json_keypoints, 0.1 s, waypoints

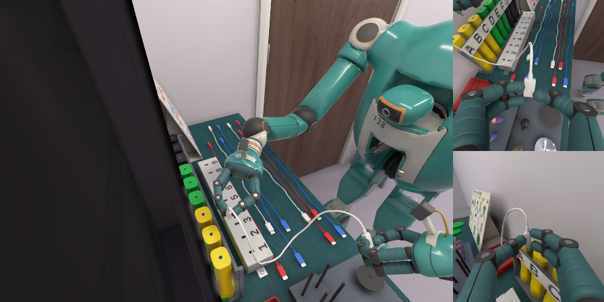R 681 -1 238, 72 68 -16, 69 -72 7, 4, tips 0 -12 144, 12 10 146, -12 9 146. L 473 177 187, 22 -68 -70, -97 -14 -17, 10, tips 0 15 129, 12 -13 130, -12 -12 130. Base. Camera 808 253 633, -34 -68 -65, -88 47 -4
{"right": {"points": [595.1, -82.0, 256.9, 672.8, 8.2, 237.1, 689.7, -9.3, 238.7], "thumb": [0.0, -12.0, 144.5], "index": [11.5, 9.7, 146.0], "middle": [-11.5, 9.3, 146.1]}, "left": {"points": [446.1, 258.1, 271.2, 458.4, 174.4, 184.7, 487.6, 178.7, 189.9], "thumb": [0.0, 14.7, 128.7], "index": [11.5, -13.0, 130.4], "middle": [-11.5, -11.6, 129.9]}, "base": [0.0, 0.0, 0.000]}

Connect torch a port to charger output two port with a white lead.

{"right": {"points": [621.9, -50.7, 235.7, 704.8, 36.4, 229.2, 718.1, 21.5, 229.7], "thumb": [0.0, 17.7, 126.7], "index": [11.5, -13.3, 133.9], "middle": [-11.5, -13.2, 133.9]}, "left": {"points": [446.6, 282.3, 268.0, 465.8, 195.4, 186.9, 485.2, 198.7, 190.5], "thumb": [0.0, 7.0, 123.9], "index": [11.5, -5.5, 127.0], "middle": [-11.5, -6.4, 127.6]}, "base": [-0.7, -0.5, 0.000]}
